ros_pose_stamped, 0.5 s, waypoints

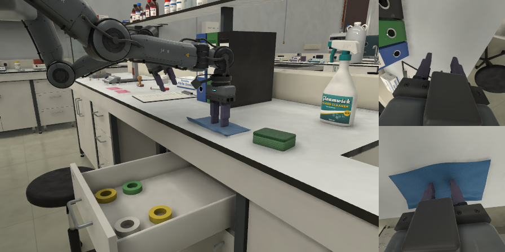R 619 -64 270, 0 0 -100, 28 -96 0, 40. L 515 231 363, 37 10 -92, -89 -24 -39, 49. Base. Camera 265 -859 505, 29 92 -28, 95 -30 -2
right_pose: {position: {x: 0.6189, y: -0.0640, z: 0.2704}, orientation: {x: 0.990, y: 0.140, z: -0.003, w: 0.000}}
right_gripper: {position: 0.0400}
left_pose: {position: {x: 0.5150, y: 0.2309, z: 0.3627}, orientation: {x: -0.777, y: 0.598, z: -0.120, w: 0.156}}
left_gripper: {position: 0.0493}
base: {forward: 0.0000, left: 0.0000, turn_left: 0.000}

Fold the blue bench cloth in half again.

right_pose: {position: {x: 0.6185, y: -0.0637, z: 0.2672}, orientation: {x: 0.990, y: 0.140, z: -0.003, w: 0.000}}
right_gripper: {position: 0.0300}
left_pose: {position: {x: 0.5150, y: 0.2308, z: 0.3628}, orientation: {x: -0.778, y: 0.597, z: -0.119, w: 0.155}}
base: {forward: 0.0000, left: 0.0002, turn_left: 0.000}
